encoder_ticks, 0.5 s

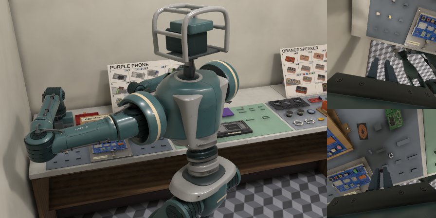R joints 72 24 -86 112 -107 93 -56, 363 -39 69, 0 -1 -100, -60 -80 0, 10. L joints 80 72 -77 114 89 -95 12, 398 332 156, -1 0 -100, -50 -87 0, 18. Torso joints 385. Base. Camera -716 888 953, 61 -63 -48, -71 -70 1
2865,2319,1068,3321,831,3108,1407,10,2961,2864,1168,3347,3060,970,2188,18,385,0,0,2048

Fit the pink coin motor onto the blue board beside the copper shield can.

2854,2140,1037,3170,804,3083,1372,0,2961,2864,1168,3347,3060,970,2189,18,385,0,0,2048
